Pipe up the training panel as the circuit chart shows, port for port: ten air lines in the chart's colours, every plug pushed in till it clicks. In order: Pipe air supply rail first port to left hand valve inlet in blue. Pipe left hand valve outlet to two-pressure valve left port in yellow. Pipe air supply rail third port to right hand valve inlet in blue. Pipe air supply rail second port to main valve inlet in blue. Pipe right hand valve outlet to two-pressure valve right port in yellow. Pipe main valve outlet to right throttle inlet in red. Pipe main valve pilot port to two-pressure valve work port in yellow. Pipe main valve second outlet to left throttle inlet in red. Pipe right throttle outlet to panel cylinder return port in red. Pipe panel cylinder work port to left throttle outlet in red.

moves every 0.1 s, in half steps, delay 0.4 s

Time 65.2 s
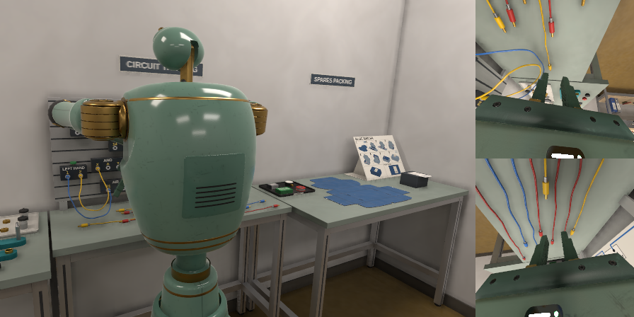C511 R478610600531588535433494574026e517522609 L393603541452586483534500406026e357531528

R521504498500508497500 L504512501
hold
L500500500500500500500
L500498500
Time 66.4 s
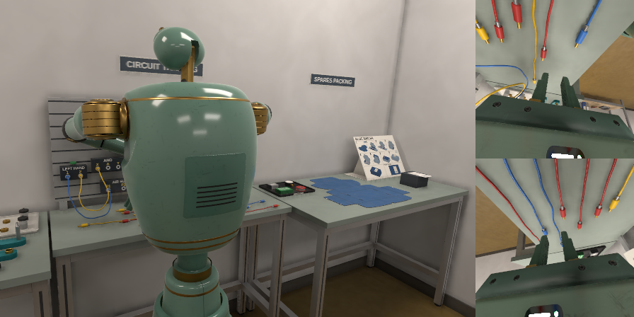C511 R501615602543586526450500586026e533524611 L403614544458587474553500415026e367539533

B500449500
B500454500
B500460500
B500468499
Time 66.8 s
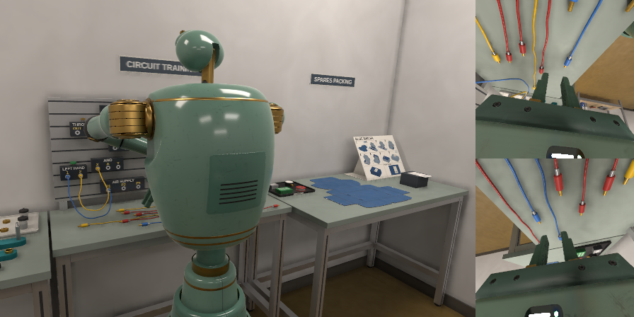C511 R517615611543587525450500586026e550524621 L420614554458587474553500415026e384539543

B500479499
B500491500
hold
hold
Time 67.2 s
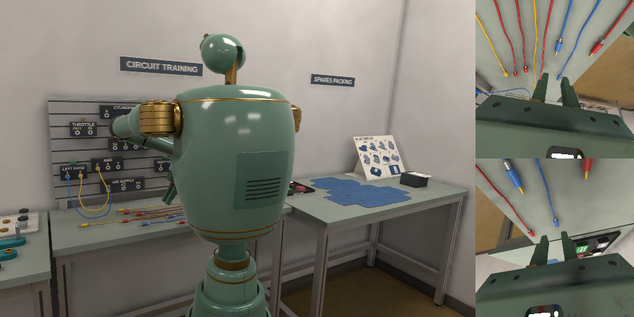C511 R532615620543587525450500586026e562524628 L434614562457586474553500415026e396539550

hold
hold
hold
hold
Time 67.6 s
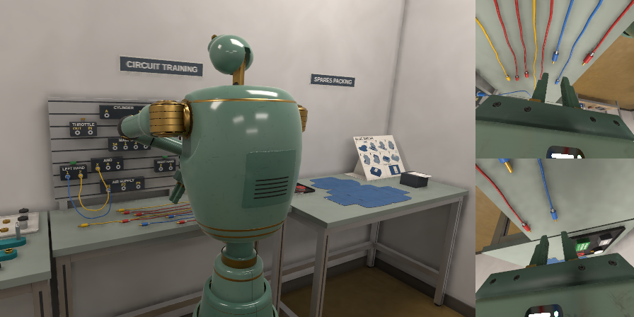C511 R537615622543587525450500586026e567524631 L439614565457587474553500415026e401539553

R492506500 L503508500
R486518503 L503520503
R493532502 L497532503
R506538497 L490536502
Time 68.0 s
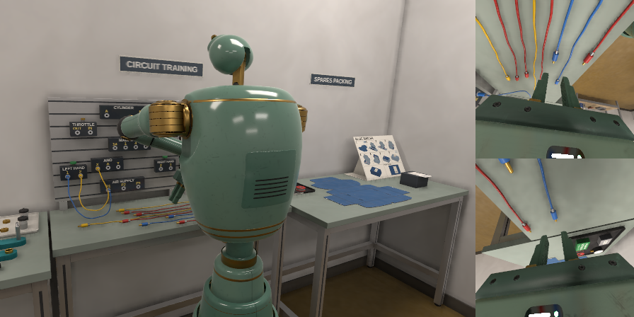C511 R537615622543587525450500587026e567524631 L439614565457587474553500415026e401539553

R508528497500498500500 L492526500
R504512498
hold
L500500500
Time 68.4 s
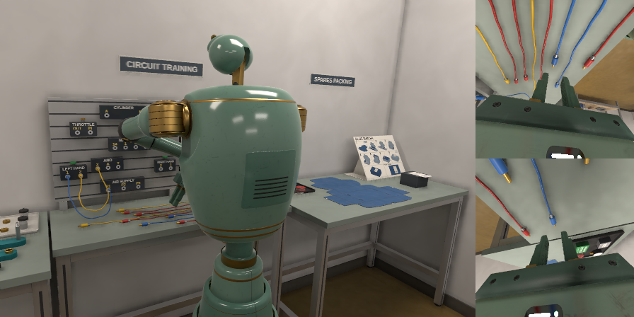C511 R535619623543587525450500587026e564527631 L439618566457587474553500415026e402541553

hold
hold
hold
hold
hold
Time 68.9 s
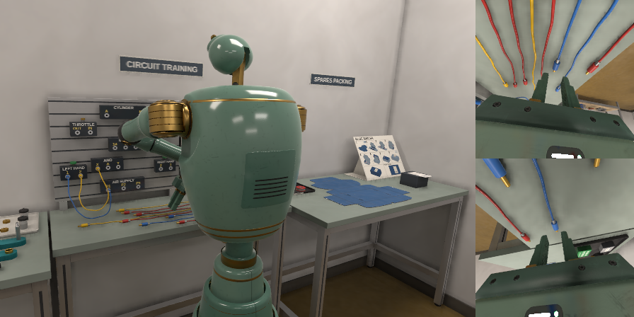C511 R536622622543587525449500586026e564529631 L438621566457587474553500415026e402543553

R503500500
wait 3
R499510501 L501510501
R500520503 L503520503
R500532503500498500500 L503530503
R500536503 L504536501500502500500
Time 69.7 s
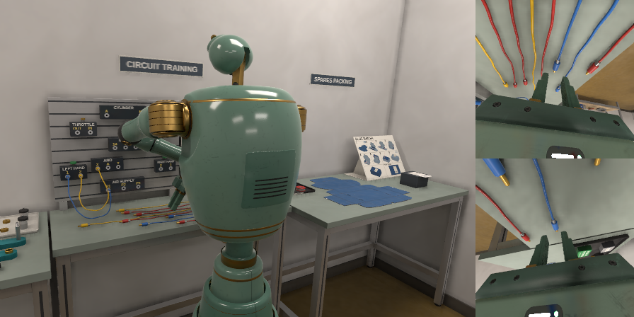C511 R536622622543587525449500586026e564529631 L438621566457587474553500415026e402543553

R500530503500498500500 L503532500
R499520501 L501522499
R500510500 L500510500
hold
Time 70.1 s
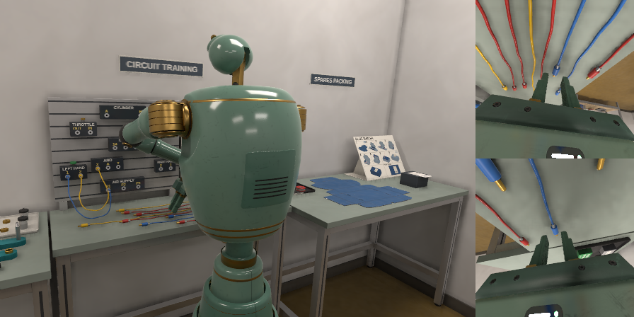C511 R536626623543587525449500586026e563532631 L438625566457587473553500415026e403546553

L500500500
R500504500500500500474 L500500500500500500474
hold
hold
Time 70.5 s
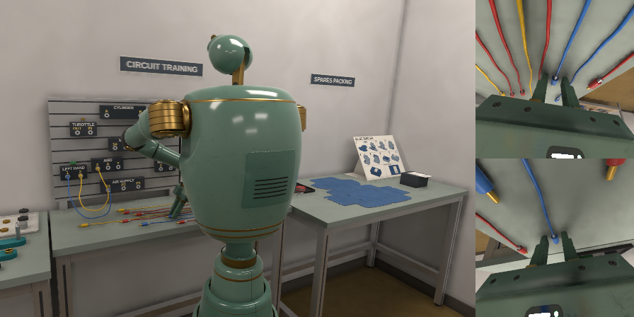C511 R536631623543586526448500586026e562535631 L438630566457586474552500415026e405549553

hold
hold
hold
hold
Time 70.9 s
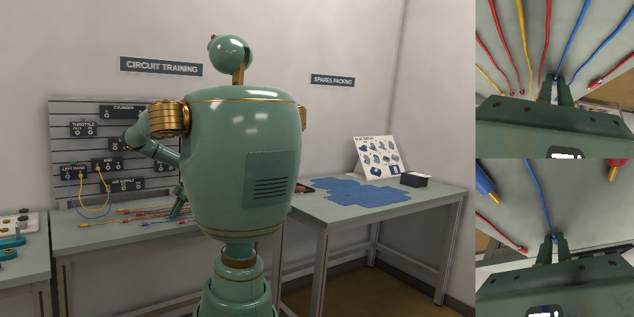C511 R536631623544586526448501586012e562535631 L438630566457586474552500415012e405549553

hold
L500500503
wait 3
R499490501 L500488500
R496474499500498503500 L500472503
R487444496501494501500 L497448506501506499500
R476422491500490500500 L495428509504512498500e482452502
R456420489499480499500 L486428515507522498500
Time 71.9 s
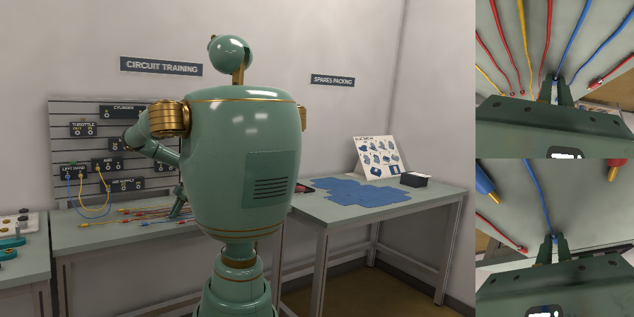C511 R536631623544586526448501586012e562535631 L438630567457586474552500415012e405548553

R441432487500472497500 L475440521507530498500
R433454487501466499500 L471460525507534498500
R432474486501466499500 L471478525510536498500
R429488486500464500500 L470492524510536498500
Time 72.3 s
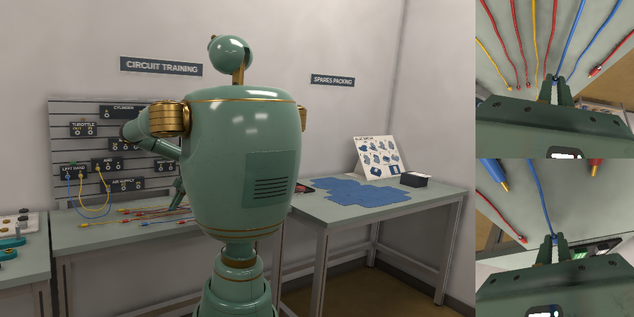C511 R533621623541587528445499583012e562528631 L438620568457587477549501413012e402542553

R429494486500464500500 L470498524510536498500
R426496489500464500500 L467496527511536497500
R423494489500464500500 L466494528511538497500
R420492489500464500500 L462490533511538497500
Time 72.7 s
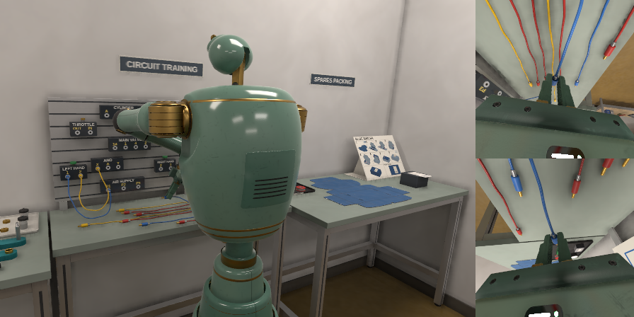C511 R520611620535586537427500568012e551521632 L432611573455589493527506404012e397532552

R415490489500464500500 L459486536511536497500
R406488492500464500500e441492481 L453480539511536497500
R401484493500464500500e447494481 L449474543511536500500
R394480491500462500500 L447468546511538500500
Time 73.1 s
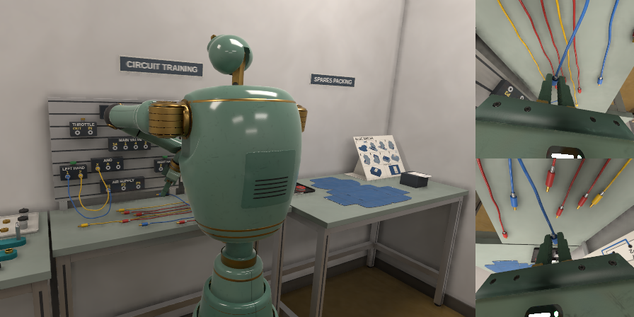C511 R505610618524586545412500547012e537519630 L425611579457589512500514401012e391527546

R392478493500462500500 L445468545511536497500
R394476491500462500500 L452476534511536497500
R399476488500462500500 L461486524511536497500
R409476484500462500500 L475500512511538497500
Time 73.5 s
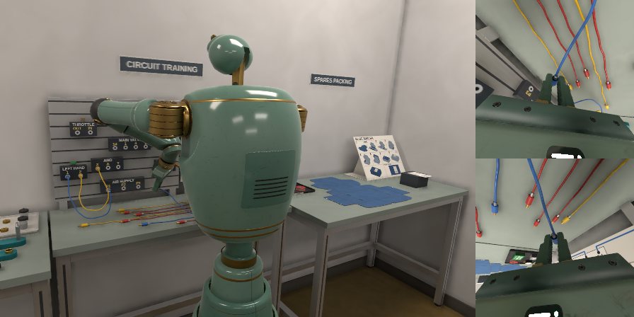C511 R485607616512586549403501523012e524517626 L416607587464588530474521406012e383523536

R416474482501462501500 L483512503511538497500
R424476479500462500500 L491522492511536497500
R427478479500462500500 L497528486511536497500e485534445
R424478485500462500500 L497532489511536497500e488542445
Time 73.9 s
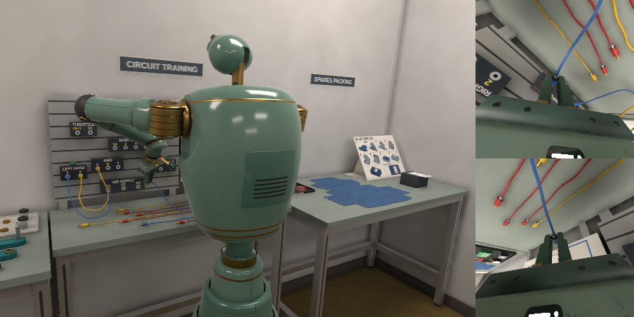C511 R463603614499586551400502495012e513515621 L406602595476586545451529418012e376520523

R423480495500464500500 L493532499510534498500e491540454
R433486511499474501500 L485528513507526498500e498530479
R450494525499484501500 L481520526506516500500
R473498524500492500500 L485510525503508500500
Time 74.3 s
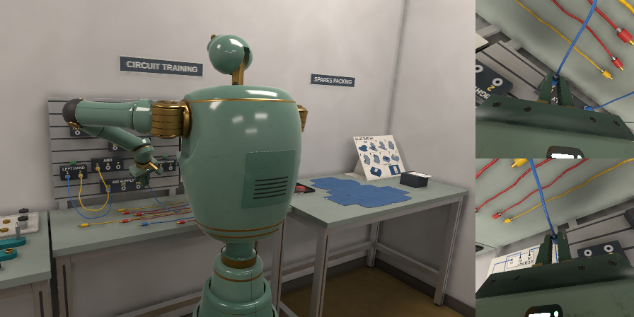C511 R444598609483586548406502465012e506512615 L403607594493582557429536439012e372527509

R489500512 L495504512
hold
L499498499500500500500
L500498500
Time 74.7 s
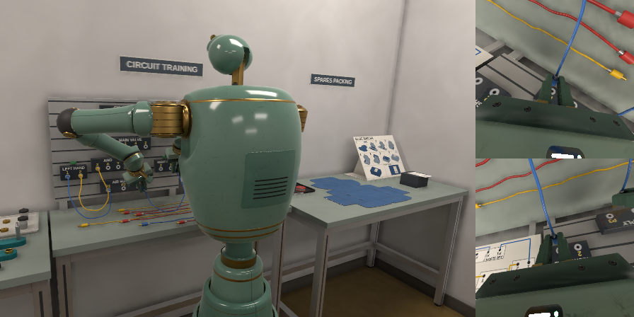C511 R432595611476586544413501450012e504513614 L400612596503579561421539453012e372531507

R501500501
L501500499
hold
hold
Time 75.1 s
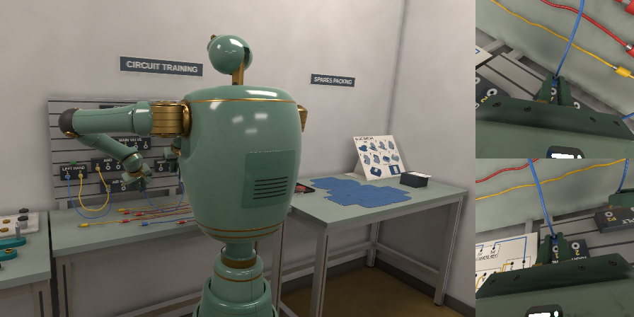C511 R430596613475586544414502449012e503514614 L399612598504579561420540454012e372531508

hold
hold
L501498499
hold
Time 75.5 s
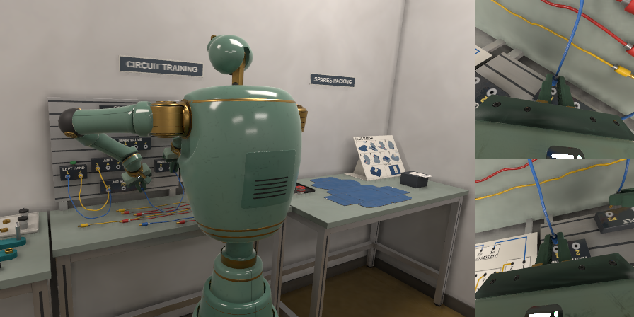C511 R431596613475586544414502449012e503514614 L399612598504579561420540454012e372531508

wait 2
R500498511 L492498506
R498498523 L483498512
R494498527 L481500518
R491498524 L484498520
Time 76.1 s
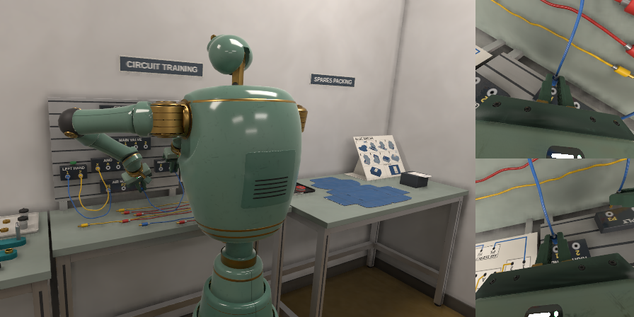C511 R431596613475586544414502449012e503514614 L399612598504579561420540454012e372531508

R489496520 L487498520
R492498514 L491498516
R496498507 L495498509
hold
